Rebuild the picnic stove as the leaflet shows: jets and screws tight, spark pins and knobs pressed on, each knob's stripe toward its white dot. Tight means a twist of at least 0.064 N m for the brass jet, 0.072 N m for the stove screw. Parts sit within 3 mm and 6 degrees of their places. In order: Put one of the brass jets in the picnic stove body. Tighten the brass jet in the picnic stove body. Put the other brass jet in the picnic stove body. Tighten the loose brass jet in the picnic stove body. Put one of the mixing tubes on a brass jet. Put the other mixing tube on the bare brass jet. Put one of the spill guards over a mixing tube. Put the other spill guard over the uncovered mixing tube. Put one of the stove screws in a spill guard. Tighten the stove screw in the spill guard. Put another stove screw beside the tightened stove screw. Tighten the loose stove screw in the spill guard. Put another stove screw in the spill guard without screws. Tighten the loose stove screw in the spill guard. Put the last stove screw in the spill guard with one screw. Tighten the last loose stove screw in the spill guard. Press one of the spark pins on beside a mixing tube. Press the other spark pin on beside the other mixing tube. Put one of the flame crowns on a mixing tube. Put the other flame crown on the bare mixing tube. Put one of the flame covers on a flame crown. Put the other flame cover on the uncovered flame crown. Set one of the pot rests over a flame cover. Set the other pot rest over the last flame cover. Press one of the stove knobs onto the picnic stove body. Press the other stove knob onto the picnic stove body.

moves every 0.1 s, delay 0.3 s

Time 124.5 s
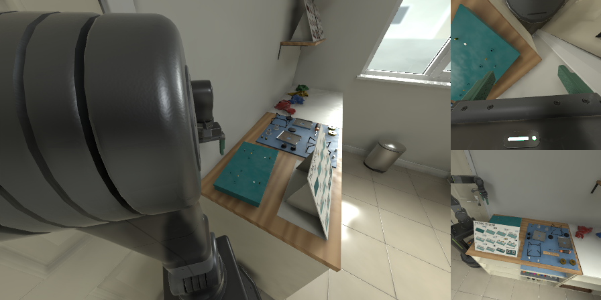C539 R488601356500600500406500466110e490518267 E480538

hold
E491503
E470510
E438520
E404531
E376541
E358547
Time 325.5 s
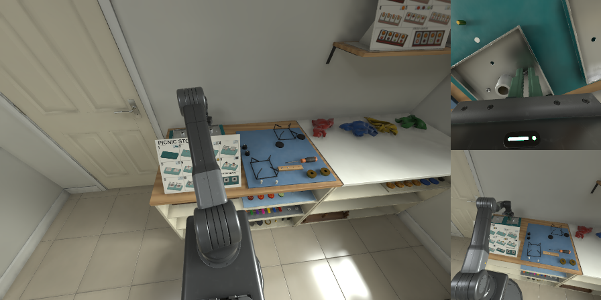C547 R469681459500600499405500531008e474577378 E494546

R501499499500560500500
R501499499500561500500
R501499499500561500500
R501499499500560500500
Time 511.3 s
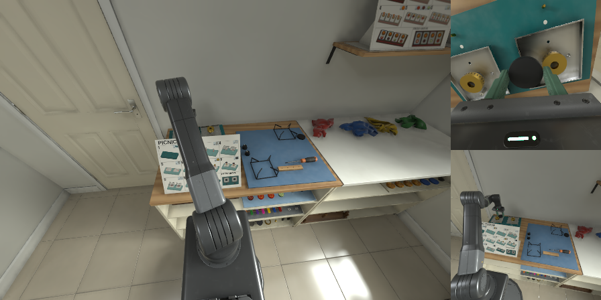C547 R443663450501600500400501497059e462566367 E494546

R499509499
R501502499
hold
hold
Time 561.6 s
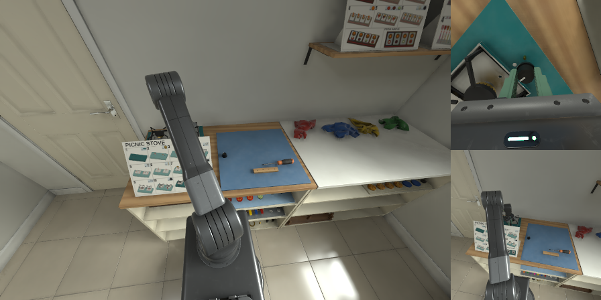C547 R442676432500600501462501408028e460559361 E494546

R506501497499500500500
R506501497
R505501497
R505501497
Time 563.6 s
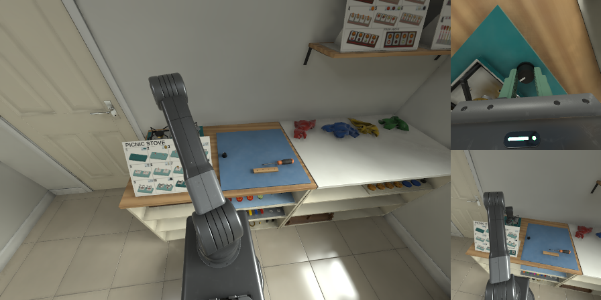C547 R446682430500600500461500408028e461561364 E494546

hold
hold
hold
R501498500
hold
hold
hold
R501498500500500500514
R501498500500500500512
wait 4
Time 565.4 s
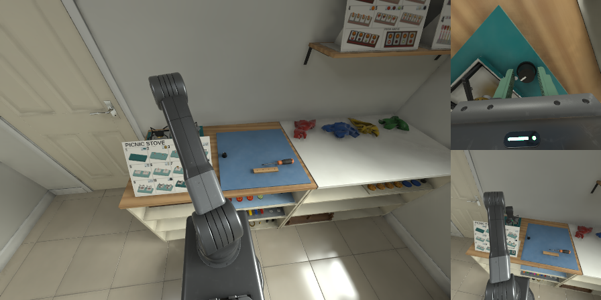C547 R447681430500600499461500408040e462560363 E494546

R530470499501490503500
R546480499501486505500
R553490499501484505500
R555497498501483505500
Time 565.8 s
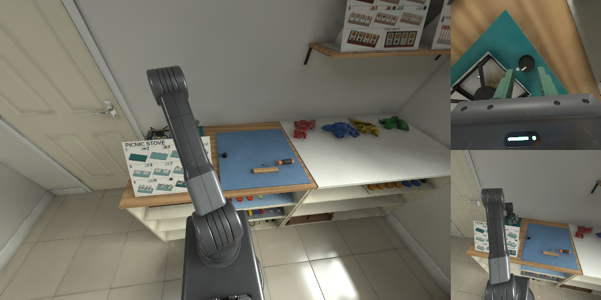C547 R448669430500600500464500407040e465553359 E494546

R555500497501482505500
R554503494501482506500
R552506490500482506500
R547511484500482505500
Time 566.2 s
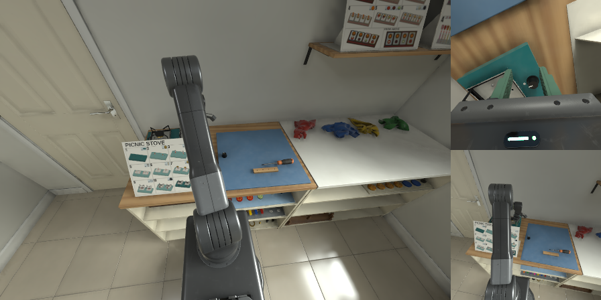C547 R469664430492600501486499401046e478547358 E494546

R541517477499482505500
R533524471499482505500
R526529469499484505500
R517528474499488503500
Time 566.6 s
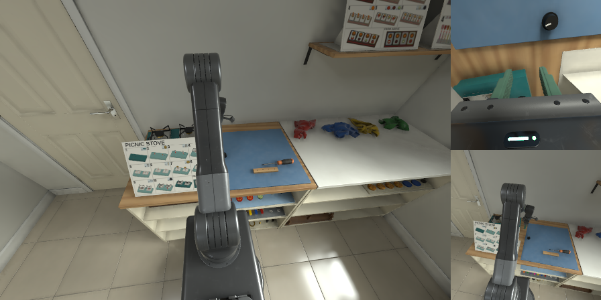C547 R490667426484599498512500401046e492546359 E494546

R509524484499494501500
R503516493500497500500
R501506497500499500500
hold
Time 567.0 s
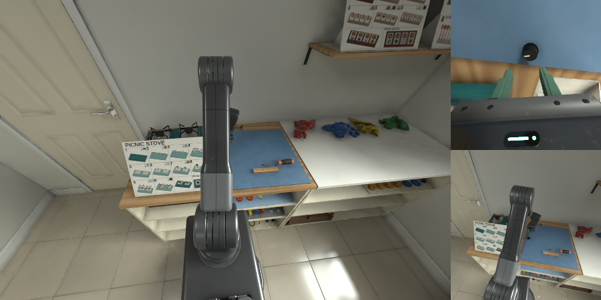C547 R502678415478597492534500406046e500549363 E494546

R500499499
hold
hold
hold
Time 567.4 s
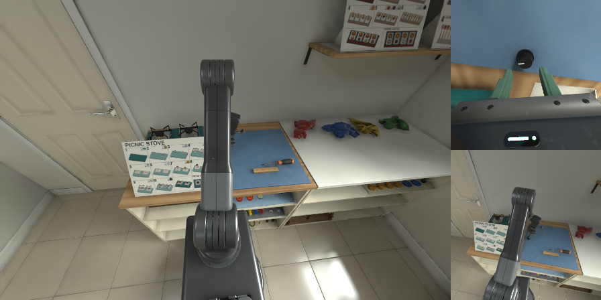C547 R503682413478597491537500407046e500551365 E494546

hold
R499500499
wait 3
R500500499500498500500
R500502499500495500500
R499505499500491500500
R499507499500489500500
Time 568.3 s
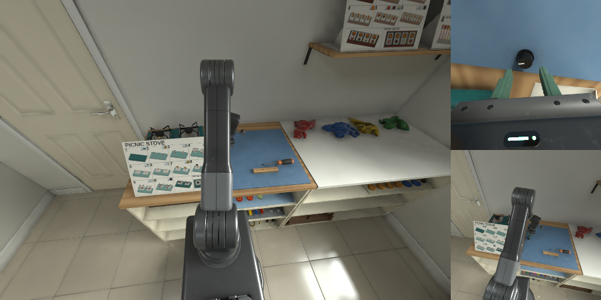C547 R503683413478597491537500407046e500551365 E494546

R500509499500491500500
R500511499500494500500
R500513499
R500512499
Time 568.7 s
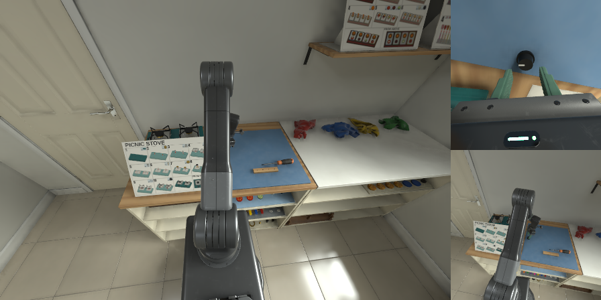C547 R503684413479597489545500411046e500553366 E494546

R500507499
hold
hold
R500499499501500500460
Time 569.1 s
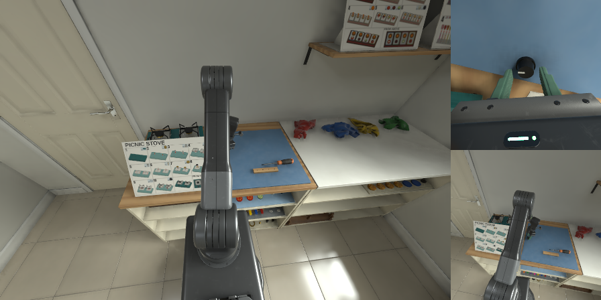C547 R503690413479597487552499414046e500557369 E494546

R500499499501500500460
R500499499500500500460
R500500499500500500464
hold
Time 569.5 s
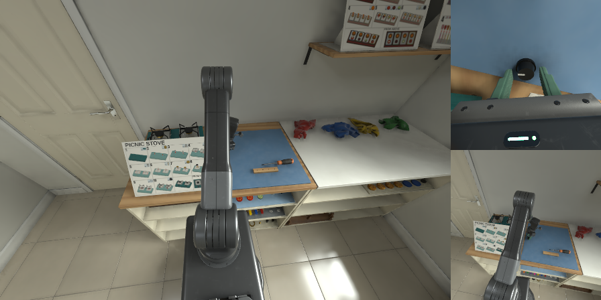C547 R503691413479597488552500414046e500557370 E494546

hold
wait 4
R499491499
R499480500
R495468502
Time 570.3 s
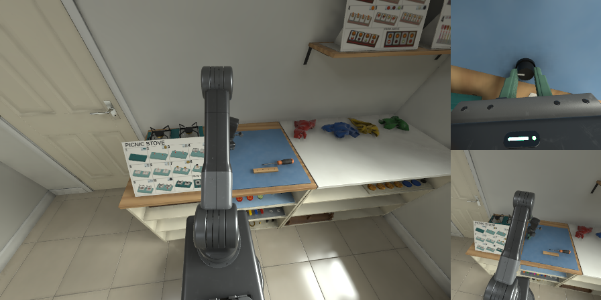C547 R503691413479597488552500414027e500557370 E494546

R488462505
R475464511499501500500
R462472517
R454480520500502500500
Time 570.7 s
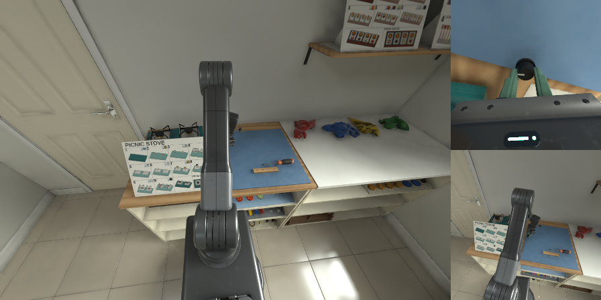C547 R501681414479597488552500414027e499552366 E494546

R452484518
R450488512500502501500
R448491508500503501500
R447493504
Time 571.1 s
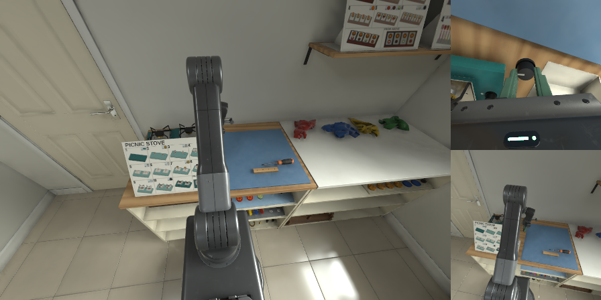C547 R488671420480597488550499413027e491548362 E494546

R447495501501502500500
R447497498501502500500
R446498496500502500500
R447498495500502501500
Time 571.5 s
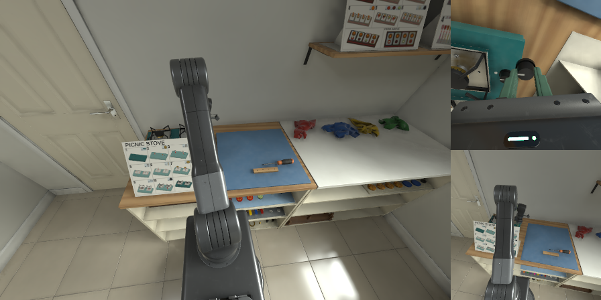C547 R463667424479597488547500412027e480549360 E494546

R447499494500502501500
R447499494500502500500
R447499493500502500500
R447499493500502501500
